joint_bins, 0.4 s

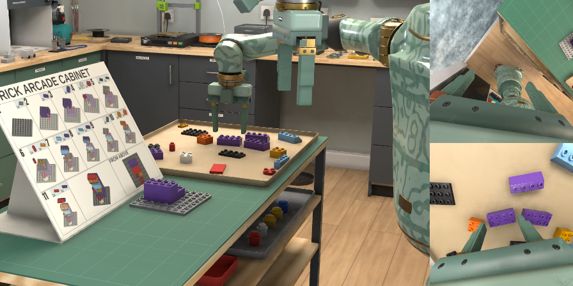R joints 97 87 -99 82 -117 95 80, 401 -607 50, 0 0 -100, -92 40 0, 67. L joints 142 44 -110 104 160 -116 94, 446 216 307, 0 0 -100, 0 -100 0, 110. Torso joints 290. Base. Camera 725 1259 499, -15 -96 -25, -99 15 1

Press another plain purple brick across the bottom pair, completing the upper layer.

118 126 125 123 139 110 132 156 128 128 128 128 128 128 128 255 128 128 128 128
